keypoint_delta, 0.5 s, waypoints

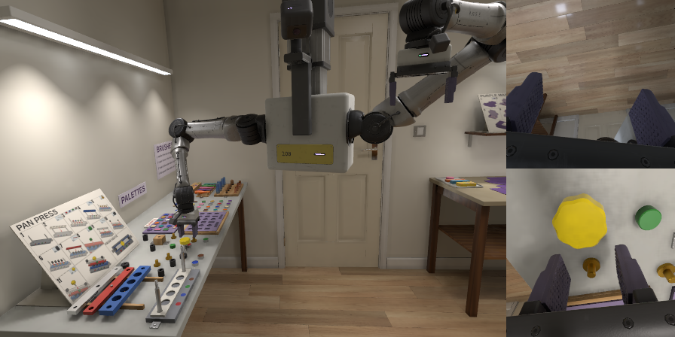R -305 496 1142, 0 100 0, -99 0 13, 50. L 365 -14 631, 0 100 0, -90 0 44, 94. Base. Camera 1333, -1 19 98, 100 5 0

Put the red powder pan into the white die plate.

R501537500488501502511501497 L500500500 B500500500
